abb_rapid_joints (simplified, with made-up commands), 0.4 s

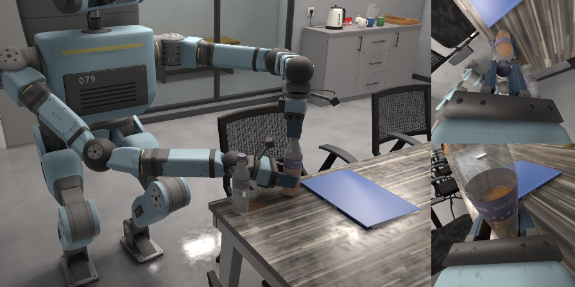R joints 55 -21 -59 44 -134 14 -9, 709 336 53, 54 81 -23, 83 -55 0, 50. L joints 87 42 -77 78 -95 100 78, 708 335 197, 0 0 -100, 67 -74 0, 25. Torso joints 40. Camera 1541 -450 650, -78 49 -40, 53 85 0
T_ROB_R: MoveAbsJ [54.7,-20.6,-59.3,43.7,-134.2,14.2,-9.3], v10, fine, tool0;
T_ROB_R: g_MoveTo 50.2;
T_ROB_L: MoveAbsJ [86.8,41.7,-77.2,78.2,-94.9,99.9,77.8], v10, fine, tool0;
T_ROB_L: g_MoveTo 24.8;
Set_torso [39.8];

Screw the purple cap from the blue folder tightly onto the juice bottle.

T_ROB_R: MoveAbsJ [54.6,-20.5,-59.3,43.7,-134.1,14.0,-9.4], v10, fine, tool0;
T_ROB_R: g_MoveTo 46.8;
T_ROB_L: MoveAbsJ [87.7,42.0,-78.9,78.0,-93.6,99.1,29.1], v20, fine, tool0;
T_ROB_L: g_MoveTo 0.0;
